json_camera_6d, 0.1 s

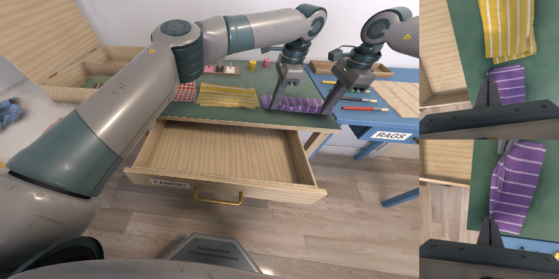R 430 -110 571, 0 65 76, 12 -76 64, 2. L 249 -133 590, 1 65 76, 12 -75 65, 3. Base. Camera 1192, 0 -65 -76
{"right": {"position": [0.430, -0.110, 0.571], "rotation": [-0.992, -0.094, 0.080, 0.123, -0.757, 0.642], "gripper": 0.002}, "left": {"position": [0.249, -0.133, 0.590], "rotation": [-0.993, -0.087, 0.083, 0.120, -0.753, 0.647], "gripper": 0.003}, "base": [0.000, 0.000, 0.000]}

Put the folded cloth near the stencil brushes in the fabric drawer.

{"right": {"position": [0.429, -0.138, 0.545], "rotation": [-0.992, -0.092, 0.081, 0.123, -0.758, 0.641], "gripper": 0.000}, "left": {"position": [0.247, -0.160, 0.563], "rotation": [-0.993, -0.087, 0.083, 0.120, -0.754, 0.646], "gripper": 0.000}, "base": [0.000, 0.000, 0.000]}
